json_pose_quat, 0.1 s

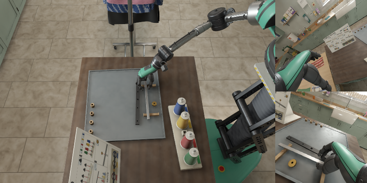R 575 -217 45, 4 35 -94, 99 -12 -1, 20, tips 15 29 124, 24 65 125, 6 64 125, -10 40 66, -21 39 60. L 416 503 564, 1 1 -100, -100 0 -1, 96, tips 15 12 123, 21 -106 124, 4 -106 125, -13 -107 122, -28 -104 102. Base. Camera 730 469 1109, -9 -53 -84, -98 18 -1
{"right": {"position": [0.575, -0.217, 0.045], "rotation": [0.121, -0.738, -0.651, -0.132], "gripper": 0.020, "thumb": [0.015, 0.029, 0.124], "index": [0.024, 0.065, 0.125], "middle": [0.006, 0.064, 0.125], "ring": [-0.010, 0.040, 0.066], "little": [-0.021, 0.039, 0.060]}, "left": {"position": [0.416, 0.503, 0.564], "rotation": [0.005, -0.707, 0.707, 0.000], "gripper": 0.096, "thumb": [0.015, 0.012, 0.123], "index": [0.021, -0.106, 0.124], "middle": [0.004, -0.106, 0.125], "ring": [-0.013, -0.107, 0.122], "little": [-0.028, -0.104, 0.102]}, "base": [0.000, 0.000, 0.000]}

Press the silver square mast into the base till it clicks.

{"right": {"position": [0.575, -0.217, 0.033], "rotation": [0.120, -0.738, -0.651, -0.133], "index": [0.024, 0.064, 0.125], "little": [-0.021, 0.039, 0.059]}, "left": {"position": [0.416, 0.502, 0.564]}}
